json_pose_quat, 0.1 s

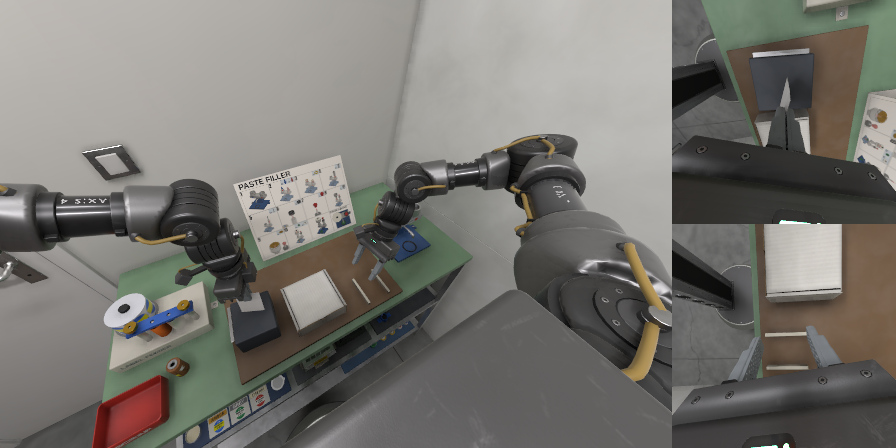R 415 -288 145, -7 41 -91, 98 19 1, 60. L 463 33 189, -1 -2 -100, 94 -35 -1, 0. Base. Camera 123 -36 710, 62 -33 -71, -47 -88 0
{"right": {"position": [0.415, -0.288, 0.145], "rotation": [0.164, -0.621, -0.754, -0.139], "gripper": 0.060}, "left": {"position": [0.463, 0.033, 0.189], "rotation": [0.003, 0.823, 0.568, -0.010], "gripper": 0.000}, "base": [0.000, 0.000, 0.000]}

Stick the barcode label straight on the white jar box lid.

{"right": {"position": [0.415, -0.290, 0.145], "rotation": [0.164, -0.621, -0.753, -0.140]}, "left": {"position": [0.460, -0.025, 0.187], "rotation": [0.058, 0.793, 0.606, 0.033]}}
